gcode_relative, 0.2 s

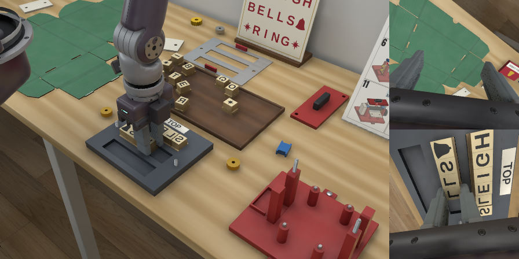R 271 -294 831, 0 0 -100, 91 -41 0, 23. L 458 198 1052, 0 0 -100, 0 100 0, 94. Base. Camera -277 -563 1396, 71 23 -66, 30 -95 -1

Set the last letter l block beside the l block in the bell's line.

T1 G91 G1 X0.4 Y-0.1 Z-0.6 A0.1 B0.2 C0.0 S37.9
